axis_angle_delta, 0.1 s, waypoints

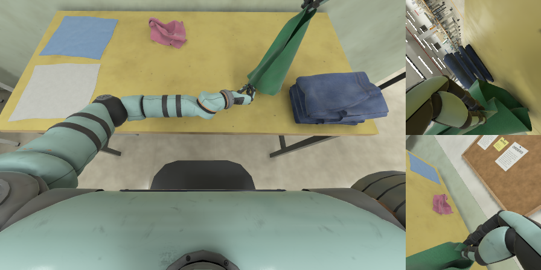R 488 -233 1139, 23 13 -96, 82 50 26, 0, tips 13 32 105, 18 44 106, 3 42 106. L 464 -175 887, 87 -42 -24, 43 90 0, 0, tips 12 -31 106, 18 -43 106, 3 -41 106. Base. Head 0 63. Camera 124 -2 1325, 32 0 -95, 0 -100 0

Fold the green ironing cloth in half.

right position: 0.2 -0.1 -0.1; rotation: -0.10 0.98 -0.19 0.1; thumb: 0.4 3.5 -2.0; index: -0.2 -2.3 -1.3; middle: 0.2 -1.2 -0.7
left position: 0.1 0.0 0.0; rotation: 0.21 0.87 0.44 0.3; thumb: 0.5 -3.8 -2.2; index: -0.4 2.5 -1.4; middle: 0.2 1.2 -0.8
base: 0.0 0.0 -0.1
head: 0.0 -0.1
